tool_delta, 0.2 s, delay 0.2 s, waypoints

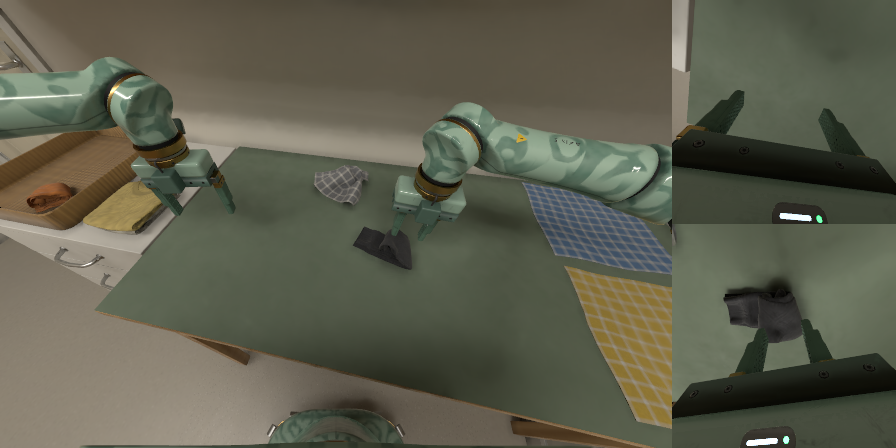R 152 371 289, -8 100 1, 98 8 -20, 45. L -273 333 322, 1 100 -1, 100 -1 3, 100. Base. Head 0 50. Camera 1253, 0 77 64, 100 0 0

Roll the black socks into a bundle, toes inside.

R497506510500500499503 L500500500500500500500 B500500500
